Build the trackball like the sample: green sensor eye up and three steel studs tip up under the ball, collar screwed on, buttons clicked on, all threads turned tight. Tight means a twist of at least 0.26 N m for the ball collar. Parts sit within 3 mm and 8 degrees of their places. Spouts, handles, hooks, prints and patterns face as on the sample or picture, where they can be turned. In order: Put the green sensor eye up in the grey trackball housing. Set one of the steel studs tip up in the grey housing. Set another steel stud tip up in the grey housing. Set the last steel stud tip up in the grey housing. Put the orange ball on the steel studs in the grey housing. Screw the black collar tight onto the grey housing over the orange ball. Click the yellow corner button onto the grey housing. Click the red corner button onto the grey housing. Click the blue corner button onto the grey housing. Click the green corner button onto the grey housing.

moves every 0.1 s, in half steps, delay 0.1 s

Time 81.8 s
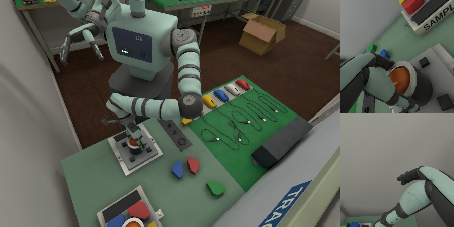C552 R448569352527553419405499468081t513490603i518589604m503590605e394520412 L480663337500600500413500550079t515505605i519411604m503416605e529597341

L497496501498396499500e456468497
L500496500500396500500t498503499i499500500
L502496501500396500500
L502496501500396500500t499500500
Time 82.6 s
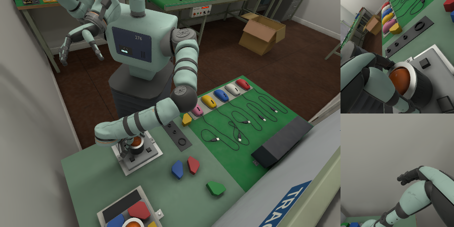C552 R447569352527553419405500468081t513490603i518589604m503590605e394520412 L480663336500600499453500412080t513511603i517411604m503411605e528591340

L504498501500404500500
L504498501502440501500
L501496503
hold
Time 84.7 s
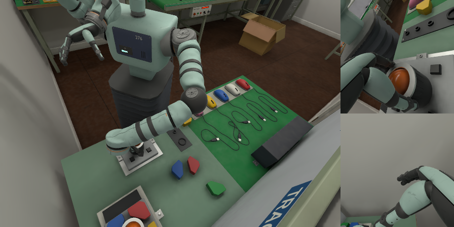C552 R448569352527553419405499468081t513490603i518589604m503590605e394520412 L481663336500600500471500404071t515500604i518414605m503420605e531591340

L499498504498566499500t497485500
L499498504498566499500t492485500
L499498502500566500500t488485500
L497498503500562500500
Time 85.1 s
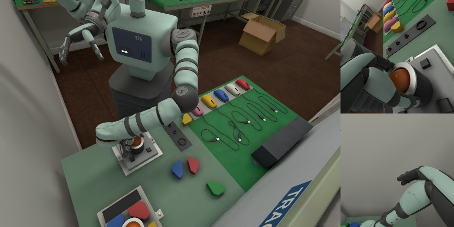C552 R448569352527553419405499468081t513490603i518589604m503590605e394520412 L481663336500600500430500428069t522500604i516414605m503421605e525591340

L494500504500556500500t483486500i503507502m502504500
L492498510500538500500
L490498513500518500500
Lt481489500i502504501m502506500
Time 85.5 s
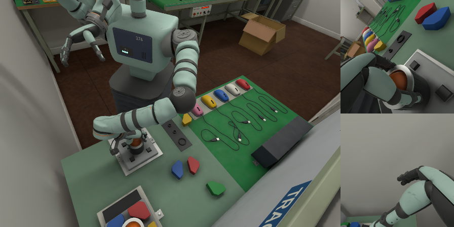C552 R448569352527553419405499468081t513490603i518589604m503590605e394520412 L481663335500600499412499453065t526496605i518417606m503420605e523591340

hold
Lt483491500m502505500
Lt494497500i501502500m501502500
Lt499500500i499500500m499500500
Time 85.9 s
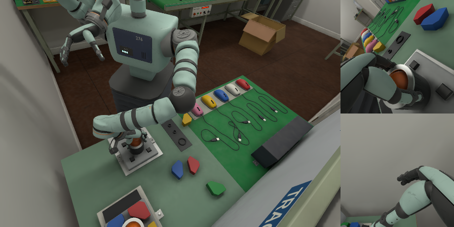C552 R448569352527553419405499468081t513490603i518589604m503590605e394520412 L481663335500600499412499453065t529496604i519416606m504420605e523591340

Lt498501500i499499500m499499500
L493496508502502501500t497502501m499498500
L495484507t496502501m500497500
L499466504t496505501m500495500
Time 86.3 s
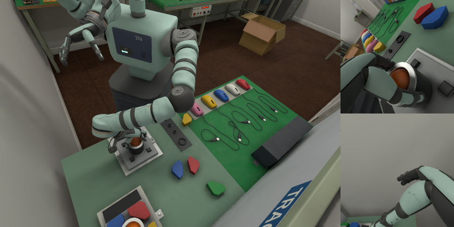C552 R448569352527553419405500468081t513490603i518589604m503590605e394520412 L480662336500600500411500455071t528499604i518414605m503418605e523590340

L504452506500498500500t492512499i500499500m500492500
L512446513502492501500t489511499i500497499
L525458525506480502500t489507499i500496499m501497500
L536478538509470504500
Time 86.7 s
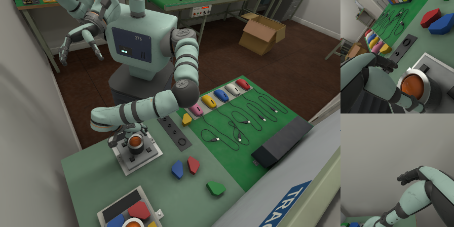C552 R447569352527553419405500468081t513490603i518589604m503590605e394520412 L483652339498600501414499448080t518510604i518412605m503411605e528582340

L542490545510466506500t496500500
L544494546510466508500
L546492546510466508500t498500500
L546492546508464507500
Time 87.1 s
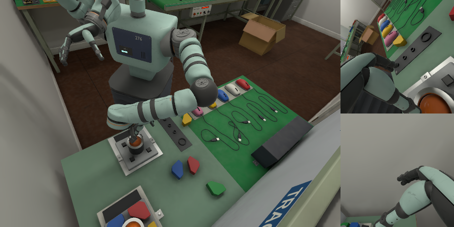C552 R448569352527553419405500468081t513490603i518589604m503590605e394520412 L492651349492599507430499428080t514510603i518412605m504411605e544582341

L543500548508464507500
L542508547510466508500
L536530540508470507500
L529554531504476506500
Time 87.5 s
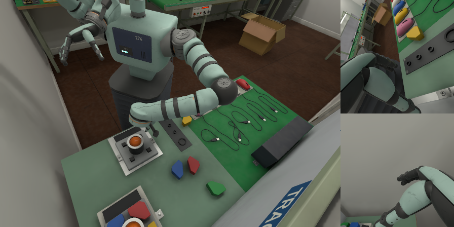C552 R448569352527553419405499468081t513490603i518589604m503590605e394520412 L501654358483598509451500413080t513511603i518412605m504411605e560585346

L518554520503486503500
L505542509
L499522502
hold
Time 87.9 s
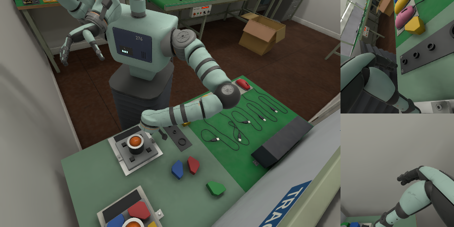C552 R448569352527553419405499468081t513490603i518589604m503590605e394520412 L503664360481598509456500410080t513511603i518412605m504411605e563592348

L499498504
hold
hold
B499500507
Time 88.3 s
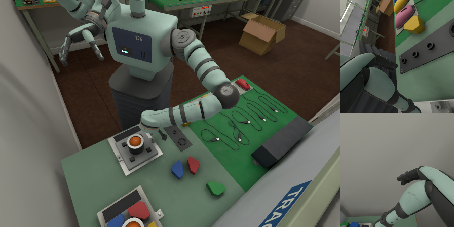C552 R448569352527553419405499468081t513490603i518589604m503590605e394520412 L503664361481598509456500410080t513511603i518412605m504411605e563592348

B496499521
B492497537
B489496551
B487495561
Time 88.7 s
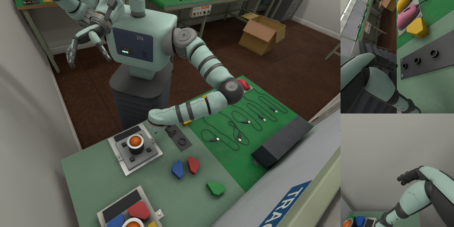C552 R457569352535553423409500458081t513490603i518589604m503590605e397520407 L512664366481598507466500406080t513511603i518412605m504411605e573592361

B486495565
B486495565
B487496560
B490497549
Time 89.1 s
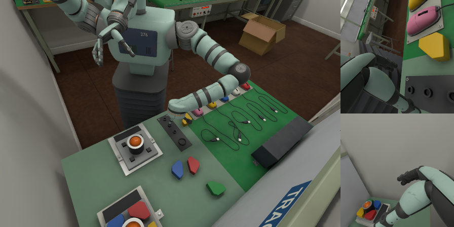C552 R475569358549553431419499442081t513490603i518589604m503590605e405520398 L526664382479598503485500401080t513511603i518412605m504411605e586592387

B493497534
B496498518
hold
hold
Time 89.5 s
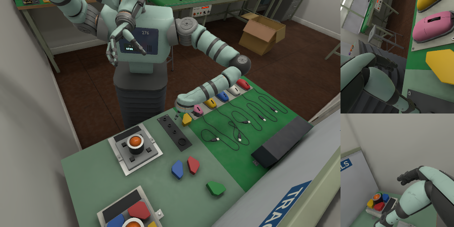C552 R480569360554553434423499436081t513490603i518589604m503590605e408520396 L529664387479598502491500400080t513511603i518412605m504411605e589592397

hold
hold
hold
hold
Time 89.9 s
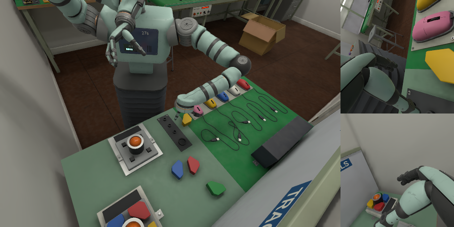C552 R480569359554553434423499436081t513490603i518589604m503590605e408520396 L529664387479598502491500400080t513511603i518412605m504411605e589592397

hold
hold
hold
Lm500501500
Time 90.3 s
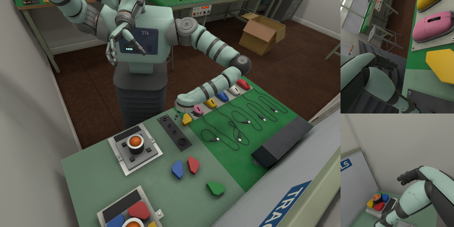C552 R480569360554553434423499436081t513490603i518589604m503590605e408520396 L529664387479598502491500400080t513511603i518412605m504411605e589592397

Li498499499m500517499
Li497499499m500537488
Li496498499m501547469
Li497497499m502535463
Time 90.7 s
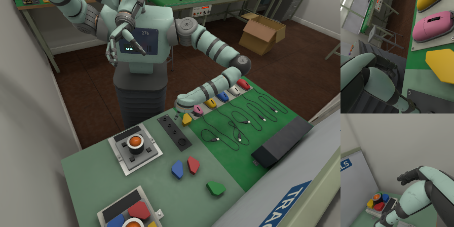C552 R480569360554553434423499436081t513490603i518589604m503590605e408520396 L529664387479598502491500400067t513511603i515414605m504448593e589592397

Lm501516473
hold
Lm500501494
Lm500500496
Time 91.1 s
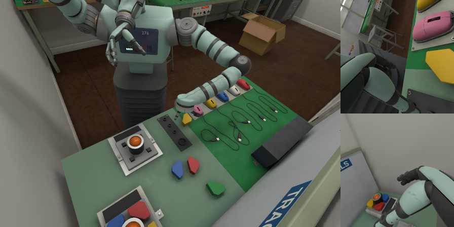C552 R480569360554553434423499436081t513490603i518589604m503590605e408520396 L529664387479598502491500400061t513511603i513411604m505464565e589592397

L503492503499496502500
L512482503500488504500
L521486502500478506500
L529498503498470510500
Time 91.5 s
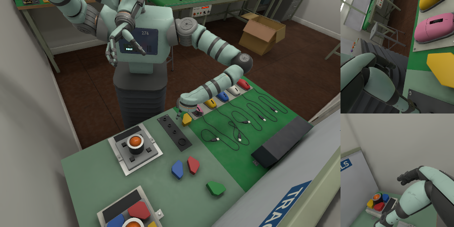C552 R480569360554553434423500436081t513490603i518589604m503590605e408520396 L532662387476597500500500400061t513511603i513411604m505464563e593590401

L533506503499468513500
L533508503499466513500
L533508503498466510500
L531508504496466509500
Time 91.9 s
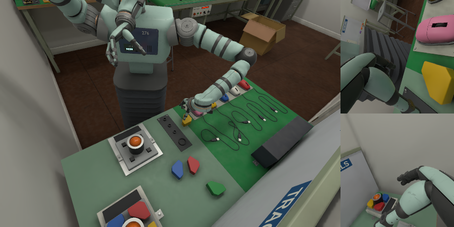C552 R480569360554553434423499436081t513490603i518589604m503590605e408520396 L539664387469595492526500403061t513511603i513411604m505464563e601590413

L531508504496466511500
L533508504496466511500
L526514504494472509500
L518522503496480505500
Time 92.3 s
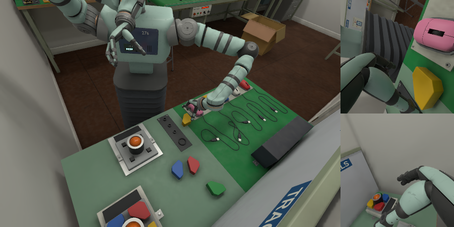C552 R480569360554553434423499436081t513490603i518589604m503590605e408520396 L546667387465592480549500413061t513511603i513411604m505464563e606588424

L510516502499488504500
L502506501
hold
hold
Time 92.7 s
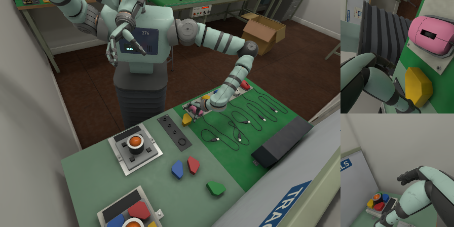C552 R480569359554553434423499436081t513490603i518589604m503590605e408520396 L548670387464591478553500415061t513511603i513411604m505464563e606589426

hold
hold
hold
L497496501
hold
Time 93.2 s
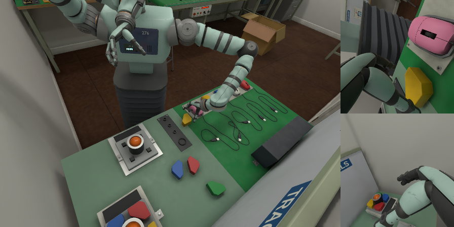C552 R480569360554553434423499436081t513490603i518589604m503590605e408520396 L548669387464591478553500415061t513511603i513411604m505464563e606589426

hold
L497498501t500499500i500501500
L497508503t500495501i500505501
L499518504498500499500t500495501
L499522502t500491501i500508501
L497524501i500508501
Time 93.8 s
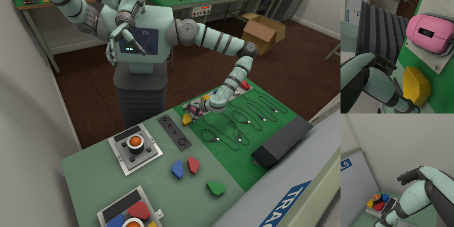C552 R480569360554553434423499436081t513490603i518589604m503590605e408520396 L548673387464591477553500415054t513506604i513416605m505464563e606592425

L497522501t500494500
L497516501t500495500i500505500
L499508504t500495500i500504500
L499500504t500495500i500504500
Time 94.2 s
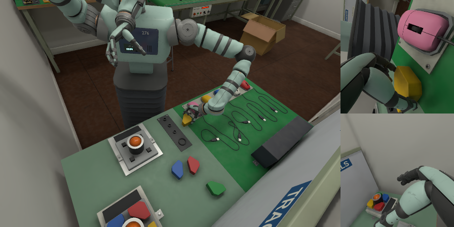C552 R480569360554553434423499436081t513490603i518589604m503590605e408520396 L547677387464591478553500415042t513498604i513424605m505464563e605595424

Lt500495500i500499500
Lt500497500i500503500
Lt500493500i500509500m500500498
Lt500489500i500514500m500500497
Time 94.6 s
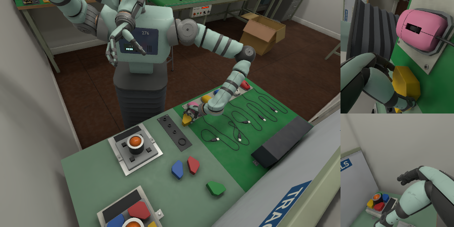C552 R480569360554553434423499436081t513490603i518589604m503590605e408520396 L548678387464591477553500415039t513496604i513425605m505464563e605595424

hold
Lt501487500i501513500m500500497
hold
Lm501500497
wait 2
L497480501t500486499m500500497
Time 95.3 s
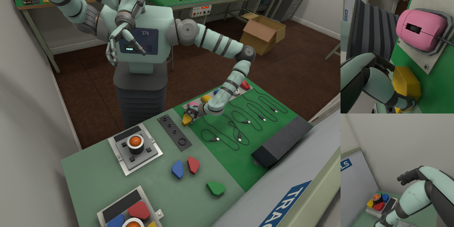C552 R480569360554553434423499436081t513490603i518589604m503590605e408520396 L548677387464591477553500415038t513496605i513427606m506463557e605595424

L493466497e501478496
L473466476
L452470453
L435476435500498500500m500499499
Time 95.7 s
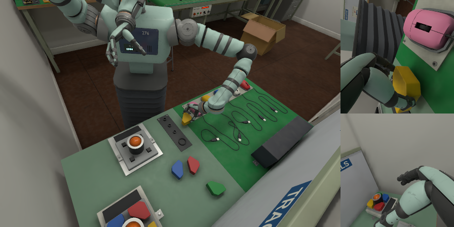C552 R480569360554553434423499436081t513490603i518589604m503590605e408520396 L544672383465591477553499415037t513495604i513426606m506463554e604593420

L426482425
L423486422500498500500
L423486422e446518425
L423484424498498499500e441512427
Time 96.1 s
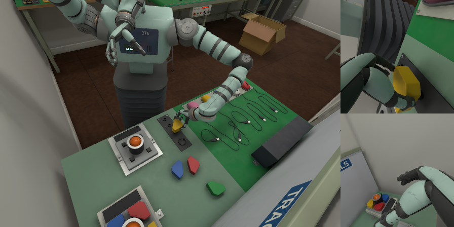C552 R480569359554553434423499436081t513490603i518589604m503590605e408520396 L528669366465591478554500416038t513495604i513426606m506462553e594598403

L423484424e435512431
L423484424497496501500e431514436
L425484423e424510437
L428486426e419510444
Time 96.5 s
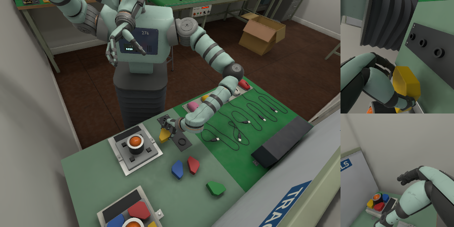C552 R480569360554553434423499436081t513490603i518589604m503590605e408520396 L511666349465591477555500417038t513495604i513426606m506462553e578601389

L434488433498498499500e421522455
L454502454e439528474
L475514477e461528489
L490508492
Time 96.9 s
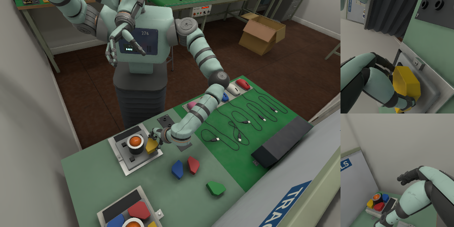C552 R480569359554553434423500436081t513490603i518589604m503590605e408520396 L499666336465591477556500417038t513495604i513426606m506462553e564605382

L497502501
hold
L501498503500498500500
hold
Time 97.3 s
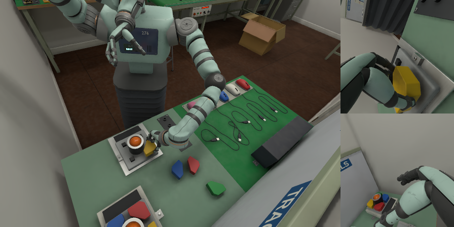C552 R480569360554553434423499436081t513490603i518589604m503590605e408520396 L499667335465591476556500417038t513495604i513426606m506462553e564606382

L497498501t501485499i501516499
L493500501496498499500t501476498i501524497
L490502504493498497500t501475497i501526496
L492506503494498498500t501474496i502526496
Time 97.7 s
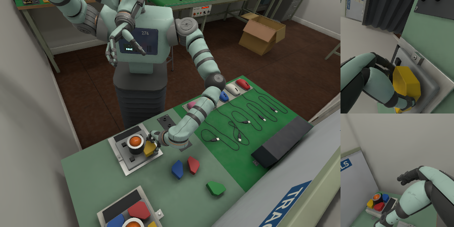C552 R480569359554553434423500436081t513490603i518589604m503590605e408520396 L498667335466591474557498418037t513495605i513427605m506462553e564606382

L497512503
L499514502
L499514502
L500520500
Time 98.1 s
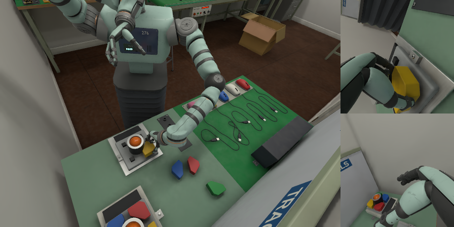C552 R480569360554553434423499436081t513490603i518589604m503590605e408520396 L497670336467590473558496418037t512494604i513427605m506462553e563608383

L498516499
L497520501
L497522501
L498522499
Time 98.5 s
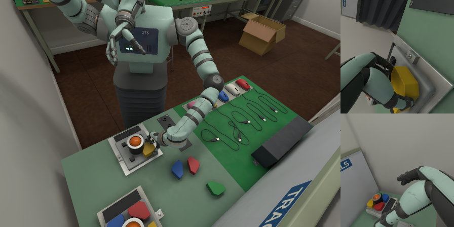C552 R480569360554553434423499436081t513490603i518589604m503590605e408520396 L498672336467590472558497419037t510495604i511427605m506462553e563609383

L497518497
L497506497
L496496499
L496498499
